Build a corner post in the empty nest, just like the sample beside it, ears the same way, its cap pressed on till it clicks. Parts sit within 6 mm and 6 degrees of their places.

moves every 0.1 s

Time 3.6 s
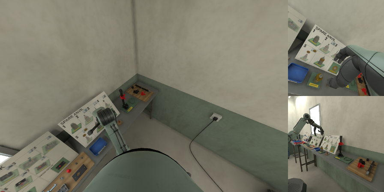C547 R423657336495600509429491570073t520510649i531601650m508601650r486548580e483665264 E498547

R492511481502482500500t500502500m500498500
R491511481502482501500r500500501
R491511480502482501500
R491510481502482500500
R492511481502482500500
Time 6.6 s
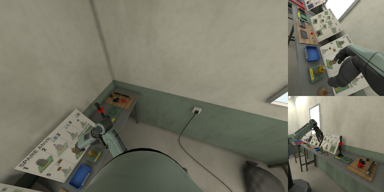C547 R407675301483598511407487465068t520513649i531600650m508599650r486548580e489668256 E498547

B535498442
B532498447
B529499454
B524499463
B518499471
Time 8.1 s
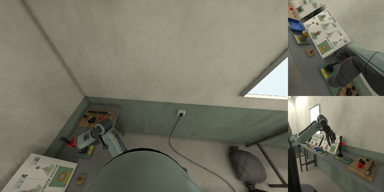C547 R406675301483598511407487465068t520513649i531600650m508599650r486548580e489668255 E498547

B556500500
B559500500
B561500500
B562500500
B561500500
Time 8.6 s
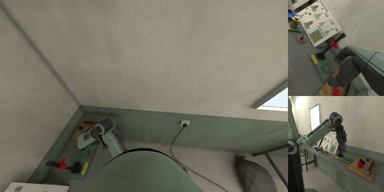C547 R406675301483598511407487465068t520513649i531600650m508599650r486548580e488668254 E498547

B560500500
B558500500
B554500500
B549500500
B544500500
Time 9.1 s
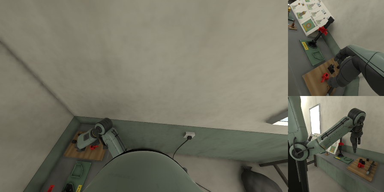C547 R406675301483598510407487465068t520513649i531600650m508599650r486548580e488668253 E498547

B537500500
B530500499
B523500499
B515500500
B506500500
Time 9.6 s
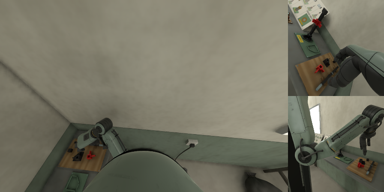C547 R406675301483598510407487465068t520513649i531600650m508599650r486548580e488668253 E498547

hold
hold
hold
hold
hold
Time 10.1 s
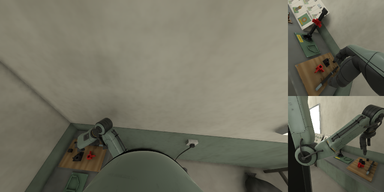C547 R406675301483598510407487465068t520513649i531600650m508599650r486548580e488668254 E498547

E512500
E536501
E568501
E599502
E625502
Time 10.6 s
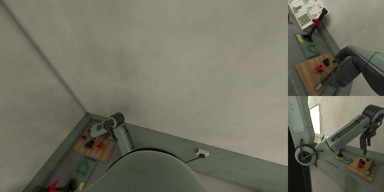C547 R426675321486598514402487488068t520513649i531600650m508599650r486548580e494668255 E512547

E641503
E646503
E639503
E621502
E593501
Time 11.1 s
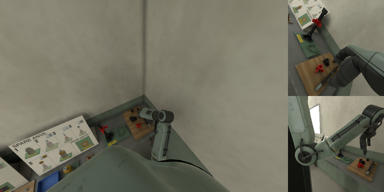C548 R506675346499598520420487558068t520513649i531600650m508599650r486548580e512667251 E555548

E558501
hold
hold
hold
hold
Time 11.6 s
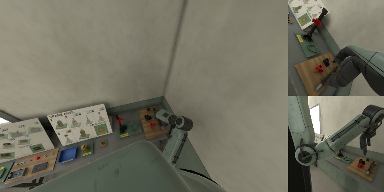C548 R529675342503598520433487573068t520513649i531600650m508599650r486548580e515667248 E567548

hold
hold
R495507508500492499500
R490514515501484498500
R489516518501481498500
R490515518501482498500
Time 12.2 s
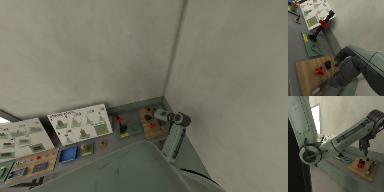C548 R525680347502598521420489559068t520513649i531600650m508599650r486548580e517666253 E567548

R490515518501482498500
R490515517501482498500
R489515517501482498500
R489515518501482498500
R489515518501482498500
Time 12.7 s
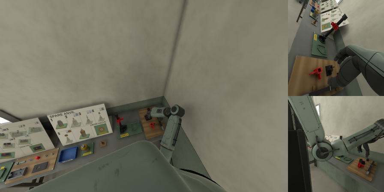C548 R519688357498597523404492527068t520513649i531600650m508599650r486548580e521663266 E567548

R489515518501482498500
R489515518502482498500
R490515518502482498500
R490515518501481498500
R490515518501482498500
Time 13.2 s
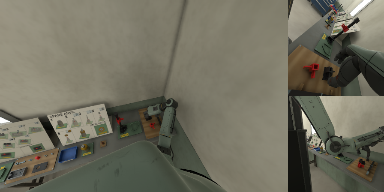C548 R513697367494597523400495492068t520513649i531600650m508599650r486548580e522657280 E567548

R490515518501482498500
R490516517501482497500
R491519514501485497500
R493521511501489499500
R497513506501494500500
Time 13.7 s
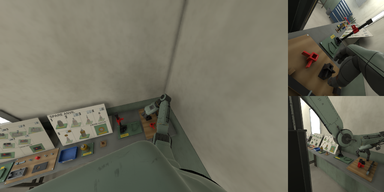C548 R508706375491597522407499464068t520513649i531600650m508599650r486548580e522649295 E567548

R499503502
hold
hold
R501512496500501499500
R503523494t500502500i500498500m500498500
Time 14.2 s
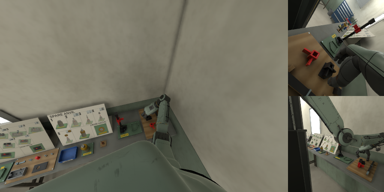C548 R508710375491597523408500462068t520513649i531600650m508599650r486548580e522649295 E567548

R502523495500501500500t500505500i500495500m500495500
R501515499
R500508500t500505500i500495500m500495500
Rt500504500i500495500m500495500
Rt500504500i500495500m500495500
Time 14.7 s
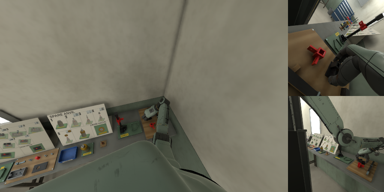C548 R508718374491597522407500462056t520518649i531593650m508593650r486548580e522649295 E567548

Rt500504500i500495500m500495500
Rt499500500i500499500m500499500
R501498500t500506499i500498499m500498499r500500499
R501491500t500512498i499495499m500495498r500500496
R498484499500501500500t501517498i499493499m500493498
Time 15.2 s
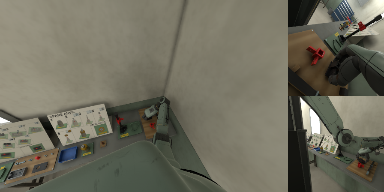C548 R509715374491597523407500463052t520520649i531591650m508591650r486548578e522649294 E567548

R492483496500508500500t501515498r500500496
R487486493500515499500t501516498i499492499m500491498r500500497
R485492490500518499500r500500497
R484497490500519499500r500501497
R484500491501519499500i500492499r500501497
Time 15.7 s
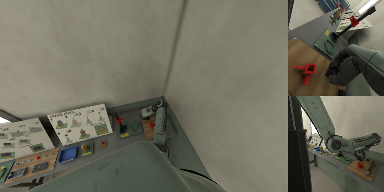C548 R502710370500597524400502492051t520520649i530590650m508590650r486549573e517657281 E567548

R484500491501518499500
R484500491501518500500r500501497
R485500491501519500500
R485500491501519499500
R484500491501518499500r500501498
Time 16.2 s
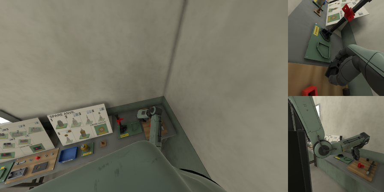C548 R493710365511597523404504527051t520520649i531590650m508590650r486550569e511664265 E567548

R484500491501518499500
R484500492500519499500
R484499492501519499500
R484500492501519499500
R484500491501518499500
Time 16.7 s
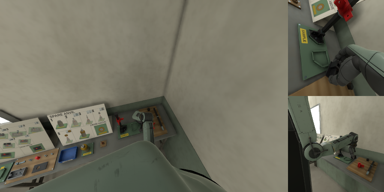C548 R485710361520596518420506560051t520520649i531590650m508590650r486551568e508667253 E567548

R484499491501518499500
R485500492501519499500
R485500492501519499500
R484500492500518499500
R484499492500518499500
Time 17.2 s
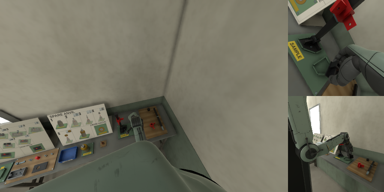C548 R477710356528596510446507584051t520520649i531590650m508590650r486551568e506668246 E567548

R485500492501519499500
R485502492501518499500
R487507493500515500500
R491511496500511500500
R496508498
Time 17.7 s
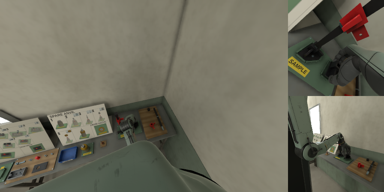C548 R471713352531595503472506596051t520520649i531590650m508590650r486551568e504667246 E567548

R499502499500501500500
R500500500
hold
R500500500t502516498r500501499
R500504500500501500500
R500507500
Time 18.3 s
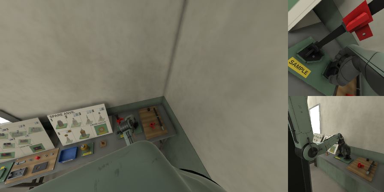C548 R470715352531595503473506596051t521520649i531590650m508590650r486552567e504667246 E567548

R498505501
R496502502500500501500
R498503501502500503500
R501504499503500505500t501512498i499494499m500494499
R502504498503500505500t501505500i500499500m500499500
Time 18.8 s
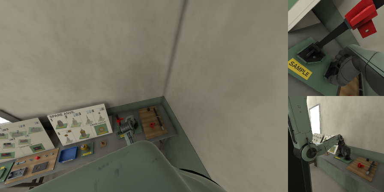C548 R470717352527596505473503596051t520519649i531589650m508589650r486552567e504668245 E567548

R503504498502500504500t501501500i500501500m500501500
Rt501500500i500502500m500501500
R501501499500500501500t501500500i500502500m500502500
Ri500502500
Rt500498500i500504500m500504500
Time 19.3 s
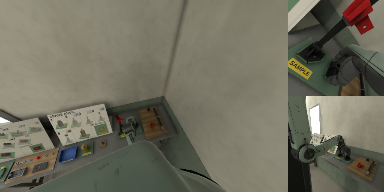C548 R470717352523597507472500596055t520517649i531591650m508592650r486552567e506668242 E567548

R501501500t500494500i500509500m500507500r500498504
Ri500511500m500507500r500497507
Rt499497500i500507500r500497509
Ri500501500r500498508
R504496500m500501500
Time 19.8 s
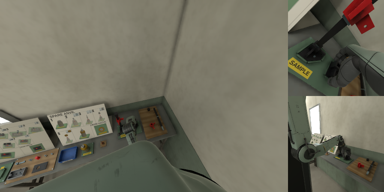C548 R471717352523597506472500596069t520512649i531601650m508599650r486548577e506668242 E567548

R510489502r500500503
R520482506500503500500t500504500i500497500m500496500r500500502
R530477509501507501500t500508500i500494500m500493500
R533481510501511502500t500511500i500491500m500490500
R529490509501515502500t500511500i500489500m500489500
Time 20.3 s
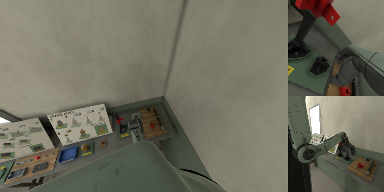C548 R484708356521598505485498599052t519521649i531593650m508591650r486548580e506668243 E567548

R524496509502518502500t500510500i500489500m500489500
R522499508502519502500t500509500i500489500m500495500
R522500508501518502500t500503500i500495500m500495500
R522500508501518502500t500504500i500496500m500497500
R522500507502518502500t500504499m500496500
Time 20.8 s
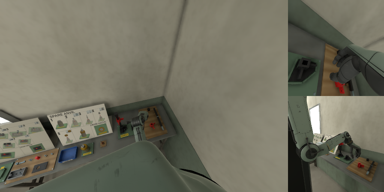C548 R497708360517599500520496598032t520530649i531581650m508581650r486548580e506668247 E567548

R521500507502518502500t500502500m500499500
R522500507501518502500m500499500
R522500507501518502500
R521500507502518502500
R522500507502518501500
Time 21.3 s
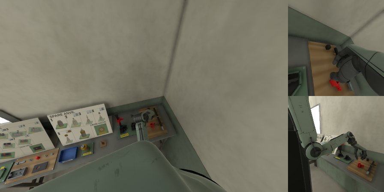C548 R507708363512599499549495587029t520532649i531580650m508580650r486548580e505667252 E567548

R522500507501518502500
R522500507501518502500
R522500507502518502500
R521500507502518502500
R522500507501518502500
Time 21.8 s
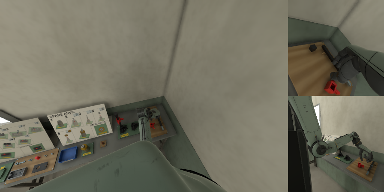C548 R519708367507600498576496564029t520532649i531580650m508580650r486548580e506665261 E567548

R522499507501518502500
R522500506501518502500
R522501507502517502500
R520504507502516502500
R517510505501514502500
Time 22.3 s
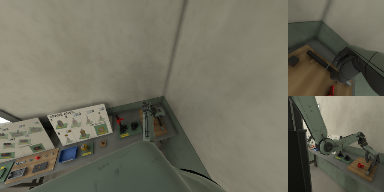C548 R532710372501600500594499533029t520532649i531580650m508580650r486548580e507662271 E567548

R511510503500509501500
R504505501500504500500
hold
hold
R500511500500499500500
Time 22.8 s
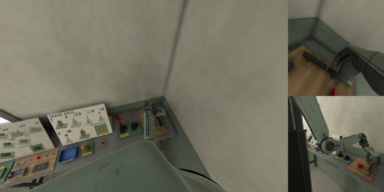C548 R534712372500600500596500528029t520532649i531580650m508580650r486548580e508661274 E567548

R501521500500498500500t500503500i500498500m500498500
R501520500t500506500i500495500m500495500
R500512500t500506500m500495500
R500505500t500506500i500495500m500495500
Rt500506500i500495500m500495500
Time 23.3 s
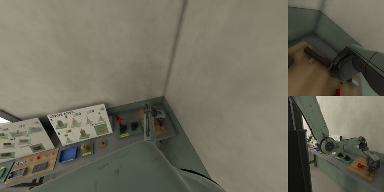C548 R534720372500600500596500529018t520538649i531575650m508575650r486548580e508661273 E567548

Rt500501500i500495500m500495500
Ri500495500m500495500
Rt500504498i500499499m500498499
Rt501512497i499498499m500497498r500501498
Rt501518495i499496498m500496497r500500496
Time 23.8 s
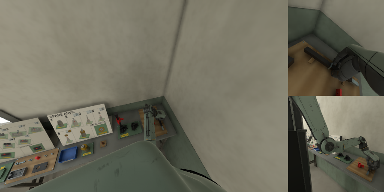C548 R534720372500600500596500529013t520540649i531572650m508571650r486548579e508661273 E567548

R500498500t501518495i499493498m500493497
R500491500t501516495r500500496
R499483500501499501500r500500497
R495475498503496505500r500500497
R490472495506492510500r500501497
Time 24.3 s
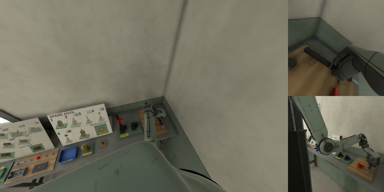C548 R533713372497600502595502532011t520542649i531572650m509572650r486548573e508662271 E567548

R487475494507490513500
R487480495507489514500r500501497
R487482496507489514500
R486483496507489514500r500501497
R486483496508489514500
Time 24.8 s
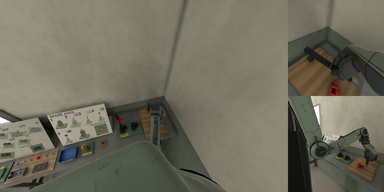C548 R523700369468594512582521554011t520542649i531572650m509572650r486550569e511665261 E567548

R487484495508489514500
R486484495507489514500t501515495m499492496r500502499
R485486495507489514500
R485487496508489514500
R485488495507490514500
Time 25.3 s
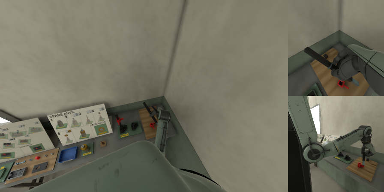C548 R514692367442580515562531572011t520542649i531572650m509572650r486552567e512666254 E567548

R484489495507490514500
R483490495508489514500
R483492495507489514500
R482493495507489514500
R481493496507489515500
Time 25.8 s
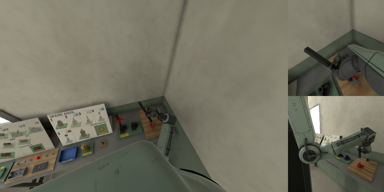C548 R503686364421561511537532587011t520542649i531572650m509572650r486552567e513667250 E567548

R481494495507489514500
R481495495508490514500
R480496495508490514500
R479496495507489514500
R479496495507489514500
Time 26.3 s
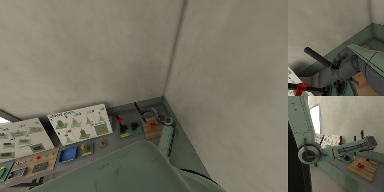C548 R492683361408539501512526596011t520542649i531572650m509572650r486552567e514667250 E567548

R479497495507489514500
R478497495507489514500
R478497495507489514500
R478497495507489513500
R478497496507490513500
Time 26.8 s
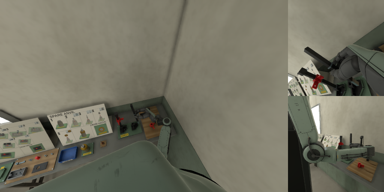C548 R480680358402515484486513598011t520542649i531572650m508572650r486552567e515666255 E567548

R478498496507490513500
R482504497506491511500
R487509498504494508500
R494507498502497504500
hold
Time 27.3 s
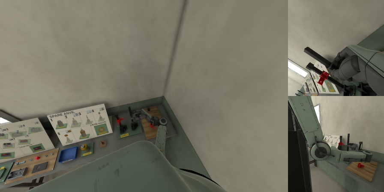C548 R472681355404500472472499596011t520542649i531572650m509572650r486552567e515665262 E567548

hold
hold
R500504499499501501500t502514496i498492497m499492497
R500508499499502502500
R500510499
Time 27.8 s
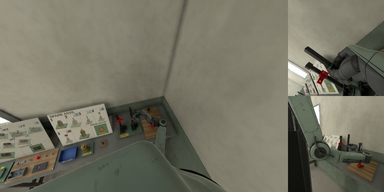C548 R472684355404499473473500596011t520541649i530572650m508571650r486552567e515665261 E567548

R500509499
R500505499
hold
R500500500
hold
R500501500t502511497i500494499m500495498
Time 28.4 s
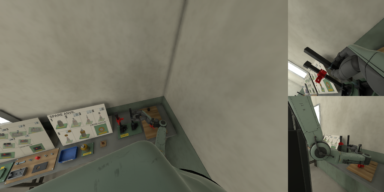C548 R472686355404499473473500596011t520541649i530571650m508571650r486552567e515665262 E567548

R500509500t501504499i500498499m500498499
R500516500t500499500i500501500m500501500
R500516500
R501511500t500499500m500501500
R500506500i500501500m500501500
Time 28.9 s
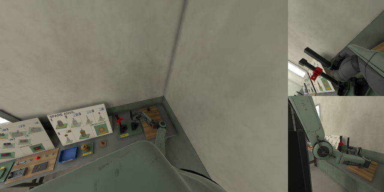C548 R472692355404498473473500596015t520539649i530573650m508573650r486552567e516664264 E567548

Rt500497500i500503500m500503500
Rt500492500i500507500m500506500r500498503
Ri500507500m500506500r500497507
Rt500499500i500502500m500501500r500497508
Rt500500499i500501500m500501500r500498508
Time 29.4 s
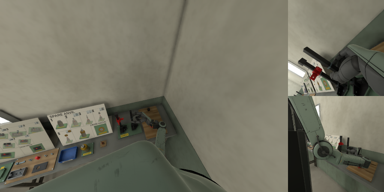C548 R472693355404499473473500596028t519532649i530580650m508579650r486549574e516664265 E567548

R501499499t500498500i500503500m500503500r500499505
Rt500493500i500507500m500508500r500500504
R500499500t500497500i500502500m500503500
R506500502t500498500i500501500m500502500
R515500504t500497500i500503500m500503500
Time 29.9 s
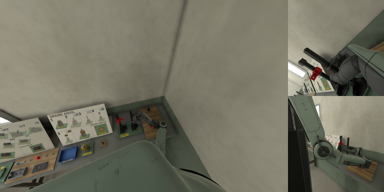C548 R474692356404499474474500596035t519529649i530583650m508583650r486549580e516664265 E567548

R526500505500501497500t500494500i500506500m500506500
R535501505500503491500
R529501503500503491500
R513500500
hold
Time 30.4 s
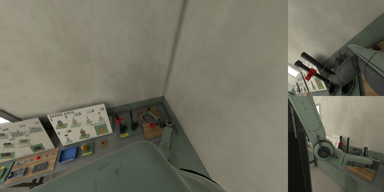C548 R486693358403508477477502597047t519523649i530589650m508589650r486549580e520663266 E567548

hold
hold
hold
Ri500501500
Rt500495501i499507502m499494497
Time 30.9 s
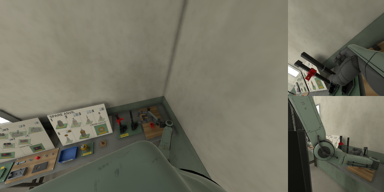C548 R486693357403508477477502597047t519523649i530589650m508589650r486549580e520663266 E567548

R500500500500501499500t500484502i496517502m498476482
Rt501476501i493528500m499468463
R500500500500500500500t501474499i492524498m501471448
Rt500478497i493517497m502486463
Ri496509497
